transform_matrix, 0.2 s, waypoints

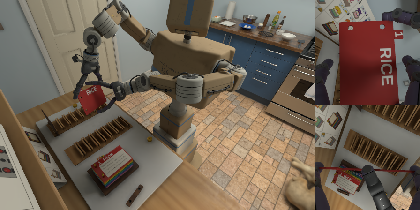R 508 -163 313, 27 -5 -96, -89 -39 -23, 126, tips 0 -84 140, 0 83 141. L 503 -139 281, 81 -54 -22, -5 -43 90, 126, tips 0 71 146, 0 -71 147. Base. Camera 743 479 786, -55 -50 -67, -70 72 4
right matrix: 0.366 -0.890 0.272 0.508 -0.918 -0.393 -0.048 -0.163 0.149 -0.233 -0.961 0.313; gripper: 0.126; thumb: 0.000 -0.084 0.140; index: 0.000 0.083 0.141
left matrix: 0.583 -0.047 0.811 0.503 0.719 -0.435 -0.542 -0.139 0.378 0.899 -0.220 0.281; gripper: 0.126; thumb: 0.000 0.071 0.146; index: 0.000 -0.071 0.147
base: 0.000 0.000 0.000

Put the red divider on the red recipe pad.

right matrix: 0.366 -0.890 0.273 0.508 -0.918 -0.393 -0.047 -0.162 0.149 -0.233 -0.961 0.314; thumb: 0.000 -0.078 0.143; index: 0.000 0.074 0.145
left matrix: 0.583 -0.046 0.811 0.503 0.719 -0.434 -0.542 -0.139 0.377 0.899 -0.220 0.281; gripper: 0.102; thumb: 0.000 0.059 0.146; index: 0.000 -0.059 0.147
base: 0.000 0.000 0.001
